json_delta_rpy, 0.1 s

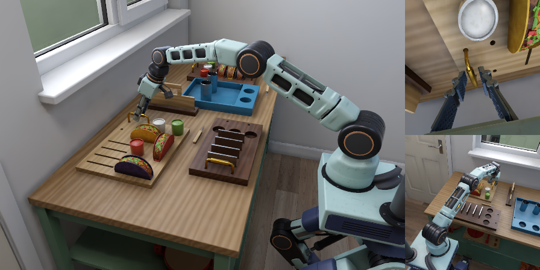R 798 -197 66, 43 -2 -90, 4 100 0, 31. Base. Camera 256 840 707, 22 -81 -54, -96 -27 2

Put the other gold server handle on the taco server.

{"arm": {"grip": 0.00}}
